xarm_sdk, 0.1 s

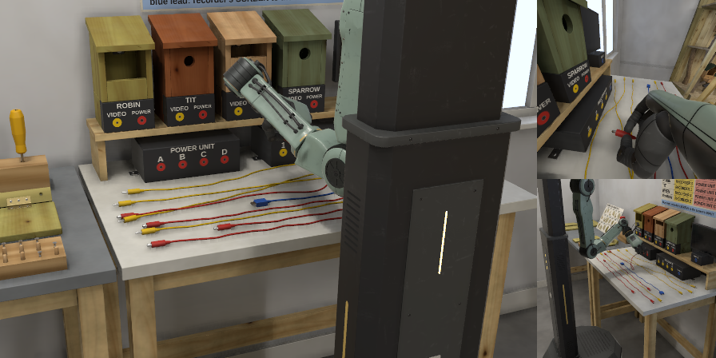R 499 -30 105, 48 -11 -87, -21 -98 1, 0, tips 22 42 128, 25 66 131, 8 54 76, -14 51 68. Base. Camera -976 626 630, 86 -36 -36, -38 -93 1
arm.set_servo_cartesian([499.5, -29.9, 104.9, 179.4, -29.3, -11.8])
arm.set_gripper_position(0)
arm.move_thumb(21.9, 41.9, 128.1)
arm.move_index(24.7, 66.1, 130.8)
arm.move_middle(8.1, 54.3, 75.8)
arm.move_ring(-13.9, 51.5, 67.5)
base.move(0.0, 0.0, 0.0)

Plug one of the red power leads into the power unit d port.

arm.set_servo_cartesian([511.2, 17.9, 95.8, 180.0, -29.5, -9.0])
arm.move_thumb(23.6, 51.8, 123.2)
arm.move_index(26.7, 56.2, 124.8)
arm.move_middle(8.1, 54.4, 75.8)
arm.move_ring(-13.9, 50.8, 67.5)
base.move(0.1, 0.0, 0.0)
